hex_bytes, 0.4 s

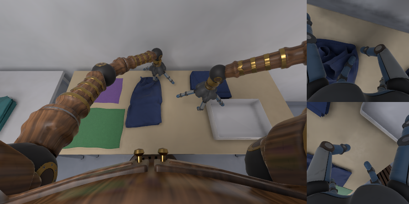R 308 739 391, 0 100 -1, -22 -1 -98, 70, tips 0 -45 179, 146 0 158, 0 45 179, -146 0 157. L 42 871 710, 8 99 12, 51 -14 85, 28, tips 0 24 179, 146 0 157, 0 -24 179, -147 0 157. Base. Camera 1705, 0 89 46, 100 0 0

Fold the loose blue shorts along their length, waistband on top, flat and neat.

800800800800800800A3E8008008008008008008008008008008008007FF82B6E3800800800D2F8008158008008008008007EF7FF800800800800800800
